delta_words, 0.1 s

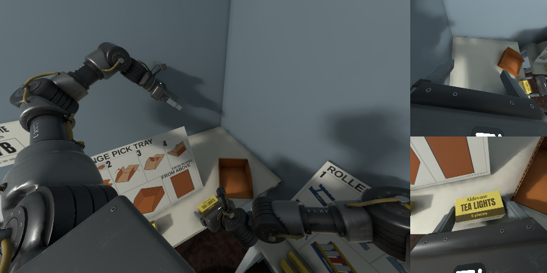R 10 583 289, -44 67 60, 81 0 59, 97. L -131 283 636, 69 69 21, 29 0 -96, 106. Base. Head 38 38. Camera 607, 0 61 79, 100 0 0

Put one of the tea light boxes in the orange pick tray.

R right 0 close 23 L right 0 B500500500
